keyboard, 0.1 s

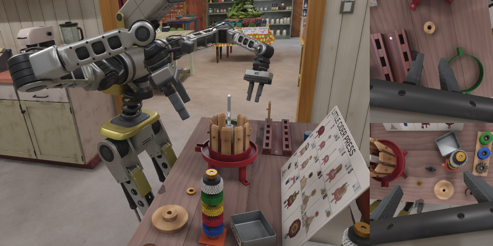R -16 268 708, 43 90 -1, -3 0 -100, 110. L 268 432 1178, -28 90 -33, -76 1 65, 28. Base. Camera 1394, -2 41 91, 100 6 0

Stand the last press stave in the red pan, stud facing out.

L> d17 f4 w22 q4
